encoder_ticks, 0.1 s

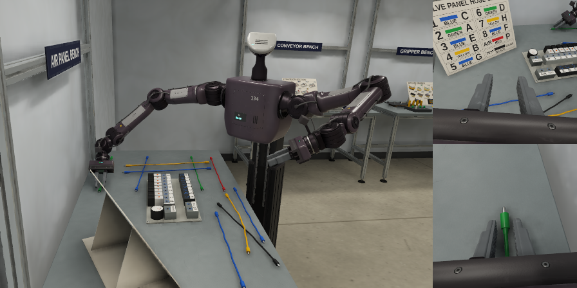R joints 70 68 -119 52 2 50 -110, 543 -528 24, 53 51 -68, 69 -72 0, 22. L joints 13 113 -27 111 -4 47 -95, 498 309 346, 44 -76 -47, -87 -50 0, 33. Torso joints 769. Base. Camera 1532 790 742, -79 -54 -30, -57 82 5
2839,2826,694,2634,2076,2616,796,22,2196,3338,1745,3306,2007,2581,968,33,769,0,0,2048

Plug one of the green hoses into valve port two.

2824,2812,703,2624,2084,2609,803,22,2195,3338,1746,3306,2007,2581,968,33,769,0,0,2048
